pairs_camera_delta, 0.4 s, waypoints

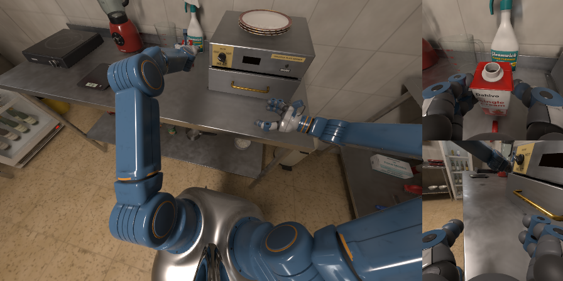R 212 -102 540, -81 -36 46, 56 -71 43, 85, tips 0 -55 116, 15 53 117, -15 53 117. L -127 -486 743, -9 -69 72, 100 -6 6, 47, tips 0 36 116, 15 -35 117, -16 -32 117. Camera 494, 0 -52 -85

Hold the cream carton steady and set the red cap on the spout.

R: position x=+0 y=+0 z=+0 grip=+1 thumb thumb_x=+0 thumb_y=-1 thumb_z=+0 index index_x=+0 index_y=+0 index_z=+0 middle middle_x=+0 middle_y=+0 middle_z=+0 | L: position x=-6 y=+115 z=-71 rotation rx=-4.6 ry=-0.2 rz=-0.1 grip=-15 thumb thumb_x=+0 thumb_y=-9 thumb_z=-2 index index_x=+0 index_y=+10 index_z=-3 middle middle_x=+2 middle_y=+4 middle_z=-1
